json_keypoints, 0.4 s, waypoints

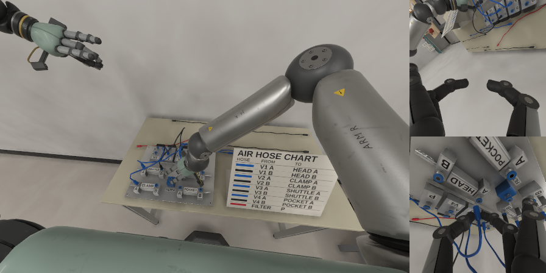R 431 134 970, 33 33 -89, -71 71 0, 7, tips 0 -13 144, 23 86 142, 0 11 146, -23 87 141. L 563 390 1370, 22 -76 -61, 56 61 -56, 30, tips 0 25 129, 23 -103 129, 0 -23 130, -23 -103 129. Base. Head 6 49. Camera 132 11 1554, 65 6 -76, 10 -99 0
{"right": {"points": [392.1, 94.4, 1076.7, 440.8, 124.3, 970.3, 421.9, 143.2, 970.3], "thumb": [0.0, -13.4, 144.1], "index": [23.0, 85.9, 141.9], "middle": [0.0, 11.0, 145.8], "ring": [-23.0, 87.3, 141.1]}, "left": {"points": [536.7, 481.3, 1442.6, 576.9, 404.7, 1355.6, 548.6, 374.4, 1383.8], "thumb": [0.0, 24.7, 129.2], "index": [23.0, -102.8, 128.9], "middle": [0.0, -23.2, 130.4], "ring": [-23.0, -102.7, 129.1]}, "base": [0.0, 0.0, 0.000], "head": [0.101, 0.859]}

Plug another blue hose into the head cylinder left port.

{"right": {"points": [399.9, 94.9, 1065.6, 443.1, 137.0, 961.4, 429.0, 151.1, 963.2], "thumb": [0.0, 2.3, 136.7], "index": [23.0, 85.6, 142.1], "middle": [0.0, -12.0, 133.8]}, "left": {"points": [536.7, 481.1, 1442.7, 576.8, 404.5, 1355.8, 548.5, 374.1, 1383.9], "thumb": [0.0, 24.6, 129.2], "index": [23.0, -103.0, 128.6], "ring": [-23.0, -102.1, 129.1]}, "base": [0.0, -0.1, 0.000], "head": [0.102, 0.856]}
